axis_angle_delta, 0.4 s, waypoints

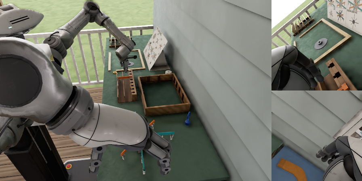R 443 -530 548, 0 0 -100, 100 0 0, 104, tips 9 -10 133, 25 112 135, 7 113 135, -11 113 131. L 468 518 137, -1 6 -100, 0 -100 -6, 17, tips 16 -34 134, 26 -68 136, 7 -67 135, -11 -44 71. Base. Camera 451 -729 852, 6 80 -59, 99 -10 -4

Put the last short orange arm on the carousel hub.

right position: 0.0 -0.1 -0.1
left position: 0.1 0.5 -6.6; rotation: 0.45 -0.25 0.86 0.9; gripper: 1.8; thumb: 0.0 0.0 0.0; index: 0.0 0.0 0.0; middle: 0.0 0.0 0.0; ring: 0.0 0.0 0.0
base: 0.0 0.0 0.0
